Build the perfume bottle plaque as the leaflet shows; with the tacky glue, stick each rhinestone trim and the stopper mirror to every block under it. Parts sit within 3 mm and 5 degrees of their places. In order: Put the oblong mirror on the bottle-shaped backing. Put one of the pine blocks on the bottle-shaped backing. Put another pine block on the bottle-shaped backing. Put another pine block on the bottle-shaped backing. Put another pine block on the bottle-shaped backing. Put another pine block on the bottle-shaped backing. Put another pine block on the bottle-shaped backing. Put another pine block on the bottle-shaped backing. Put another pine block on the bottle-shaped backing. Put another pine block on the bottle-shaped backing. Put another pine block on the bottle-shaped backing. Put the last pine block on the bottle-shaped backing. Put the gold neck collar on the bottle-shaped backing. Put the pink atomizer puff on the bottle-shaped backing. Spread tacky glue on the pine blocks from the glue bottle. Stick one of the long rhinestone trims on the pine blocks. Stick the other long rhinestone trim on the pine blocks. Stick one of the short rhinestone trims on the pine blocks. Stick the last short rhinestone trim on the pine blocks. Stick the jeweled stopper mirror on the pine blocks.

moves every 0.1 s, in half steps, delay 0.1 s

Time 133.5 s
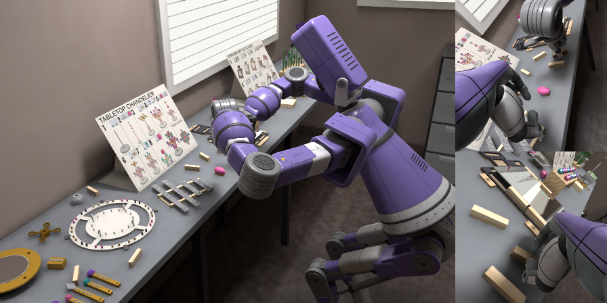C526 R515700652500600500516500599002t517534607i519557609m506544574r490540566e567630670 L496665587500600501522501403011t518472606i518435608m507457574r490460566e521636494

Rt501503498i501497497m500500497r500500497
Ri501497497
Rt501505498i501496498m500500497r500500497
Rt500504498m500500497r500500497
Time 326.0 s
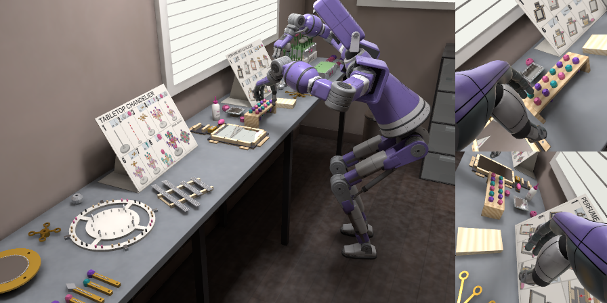C526 R569652832500600500418500443035t515522625i523571625m506572626r490540566e646632883 L546666719501600505562503421062t515492625i521415626m504415625r488415622e607637642

L515498495
hold
hold
hold
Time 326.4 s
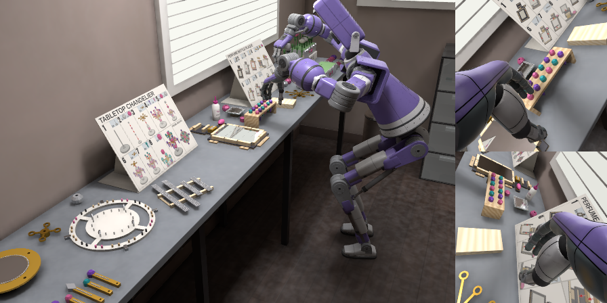C526 R569652832500600500418500443035t515522625i523571625m506572626r490540566e646632883 L549665717500600500558500418062t515492625i521415626m504415625r488415622e607637642

B500502500
B501504499
B502507499
B502509499
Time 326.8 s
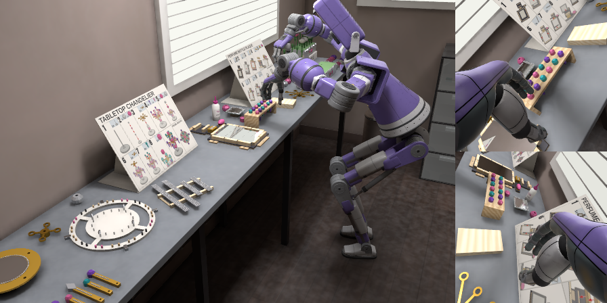C526 R568653830500600500418500443035t515522625i523571625m506572626r490540566e646632881 L548665716500600500558500418062t515492625i521415626m504415625r488415622e606637641

B502512499
B502515499
B503518499
B504521498
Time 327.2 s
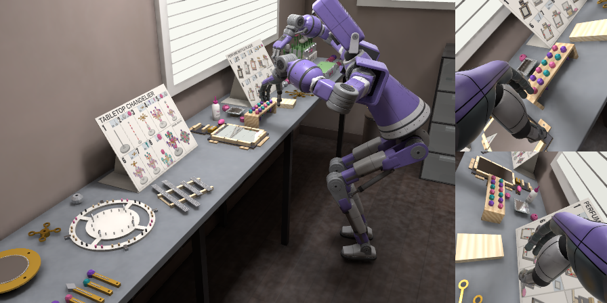C526 R567652825500600500418500443035t515522625i523571625m506572626r490540566e644632875 L546665711500600500557500418062t515492625i521415626m504415625r488415622e604637635

B505523498
B505525498
B505526498
B505529497
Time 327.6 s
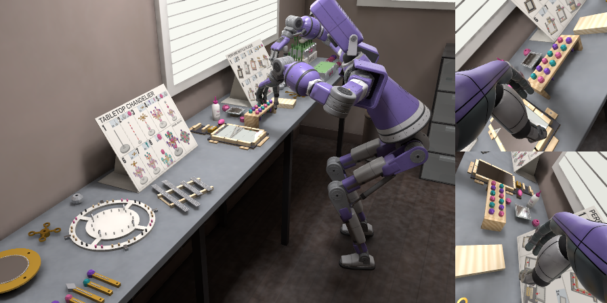C526 R563652816500600500417500444035t515522625i523571625m506572626r490540566e641632865 L542665701500600500557500418062t515492625i521415626m504415625r488415622e599637625

B506531497
B506532497
B506534497
B507535497
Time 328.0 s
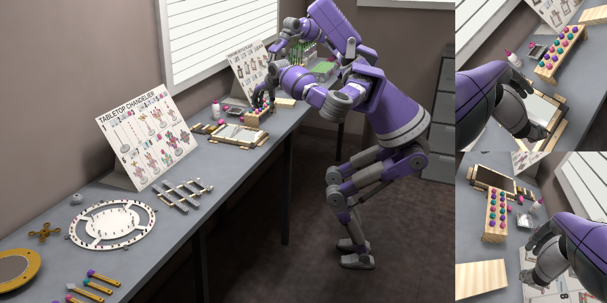C526 R558652801500600500417500445035t515522625i523571625m506572626r490540566e637632852 L536665687500600500556500417062t515492625i521415626m504415625r488415622e593637612

B507536497
B507538497
B507539496
B508539496
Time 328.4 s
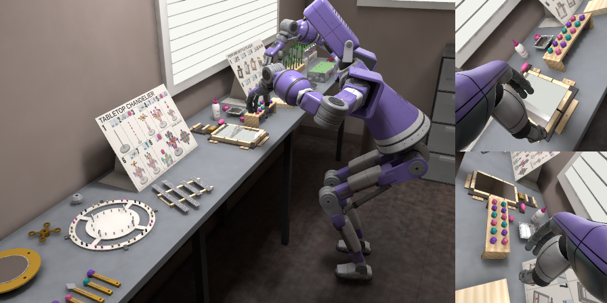C526 R553652789500600500416500446035t515522625i523571625m506572626r490540566e632632837 L530665675500600500555500417062t515492625i521415626m504415625r488415622e586637597

B508539497
B508540497
B507540496
B507540496
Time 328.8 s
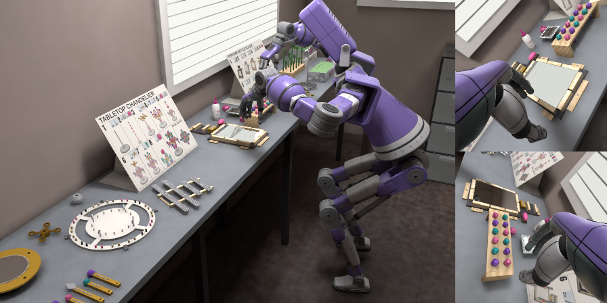C526 R546652771500600500415500447035t515522625i523571625m506572626r490540566e626632821 L522665658500600500554500416062t515492625i521415626m504415625r488415622e578637582

B507539497
B507538497
B507538496
B507536497
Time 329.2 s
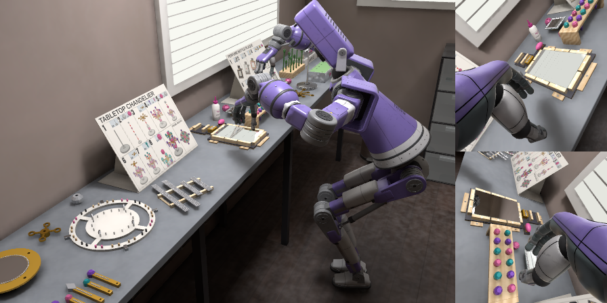C526 R541652759500600500415500447035t515522625i523571625m506572626r490540566e621632805 L516665645500600500553500415062t515492625i521415626m504415625r488415622e570637567

B507536497
B507534497
B507533497
B506530497
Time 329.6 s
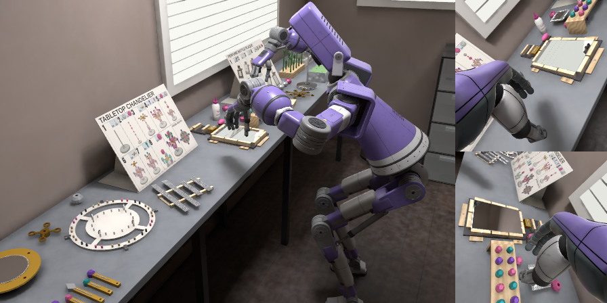C526 R535652744500600500414500448035t515522625i523571625m506572626r490540566e616632792 L508665631500600500553500415062t515492625i521415626m504415625r488415622e562637554

B505528497
B505527498
B505526498
B504522498
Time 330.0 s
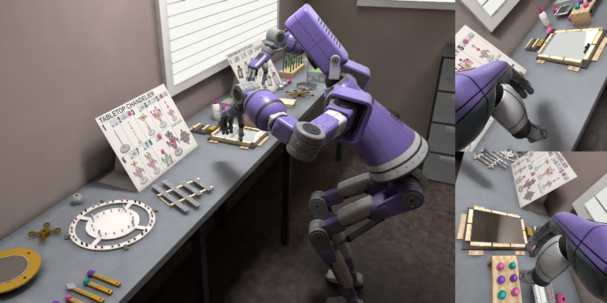C526 R531652734500600500414500449035t515522625i523571625m506572626r490540566e612632781 L503665621500600500552500415062t515492625i521415626m504415625r488415622e557637543

B503519498
B503518498
B503515499
B503512499
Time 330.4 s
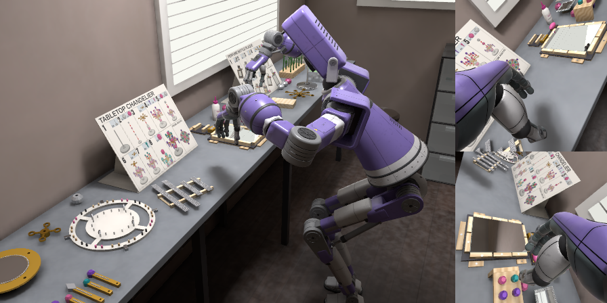C526 R529652728500600500414500449035t515522625i523571625m506572626r490540566e609632774 L501665616500600500552500414062t515492625i521415626m504415625r488415622e553637536

B502509499
B501507499
B500504500
hold
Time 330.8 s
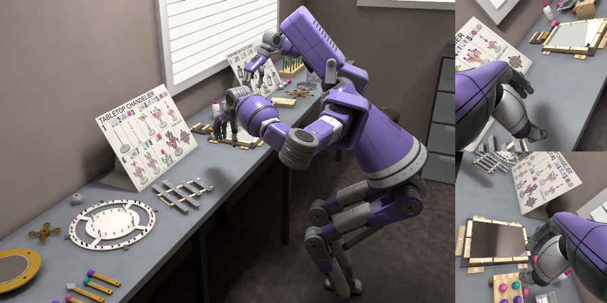C526 R527652726500600500414500449035t515522625i523571625m506572626r490540566e608632771 L499665613500600500551500414062t515492625i521415626m504415625r488415622e551637533

hold
hold
hold
hold
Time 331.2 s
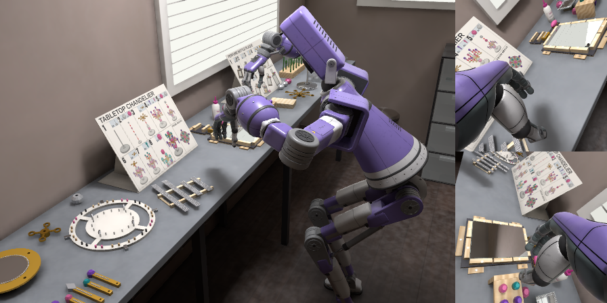C526 R527652726500600500414500449035t515522625i523571625m506572626r490540566e608632771 L499665613500600500551500414062t515492625i521415626m504415625r488415622e552637534

Lt501501500i500498500m500502499
Lt500506501i498492501m500516493r500510498
Lt500514500i496486500m501536475r500528487
Lt500517498i495484498m501537458r502542464
Lt500514497i496488497m499523459r503533452
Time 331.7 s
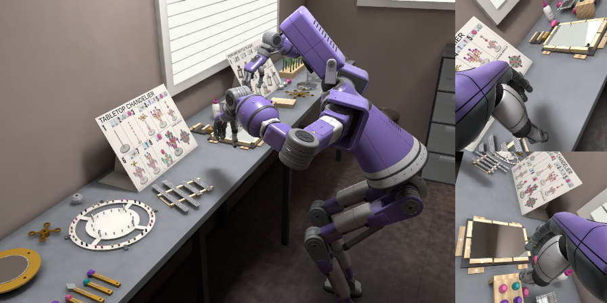C526 R527652726500600500414500449035t515522625i523571625m506572626r490540566e608632771 L499665613500600500551500414063t515501625i520405627m507441609r487436614e552637533

Lt500508498m500509478r502515461
Li498497499m501502493
Lm501500496r500500493
hold
